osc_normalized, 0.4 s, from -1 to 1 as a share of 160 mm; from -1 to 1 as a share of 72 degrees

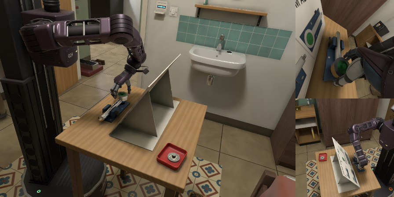R 358 -1 862, 0 1 -100, -71 -70 -1, 71, tips 13 -2 104, 20 81 105, 5 81 105, -8 34 55, -18 33 50. Base. Camera 541 -871 1356, -5 87 -50, 99 11 9

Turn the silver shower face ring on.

[0.000, -0.004, 0.000, 0.002, 0.002, 0.663, -0.75, 0.000, 0.000, 0.000, 0.000, 0.000, 0.000, 0.000, 0.000, 0.000, 0.000, 0.000, 0.000, 0.000, 0.000, 0.000, 0.000, 0.000, 0.000]
